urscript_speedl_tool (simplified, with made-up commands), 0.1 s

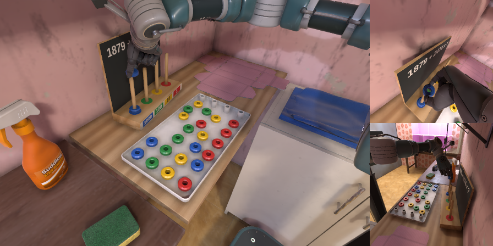R -133 274 543, -37 93 6, 16 0 99, 18, tips 15 24 124, 15 69 125, 6 45 63, -10 42 56, -22 41 51. Camera 457, 4 65 76, 100 -6 0

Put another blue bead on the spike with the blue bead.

speedl(in_tool([0.022, -0.005, 0.009, 0.00, 0.00, 0.00]), a=5)
rq_move(248)
set_thumb([0.000, 0.000, 0.000])
set_index([0.000, 0.000, 0.000])
set_middle([0.000, 0.000, 0.000])
set_ring([0.000, 0.000, 0.000])
set_little([0.000, 0.000, 0.000])
